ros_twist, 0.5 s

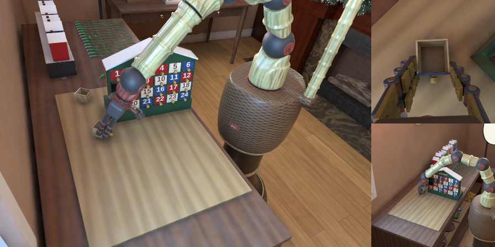R 710 -262 56, 19 -37 -91, -89 -46 1, 49. Camera 1095 444 778, -58 -48 -65, -70 70 11

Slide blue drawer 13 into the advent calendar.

twist: {linear: {x: -0.080, y: 0.070, z: 0.128}, angular: {x: -0.25, y: -0.07, z: -0.96}}
gripper: {position: 0.043}
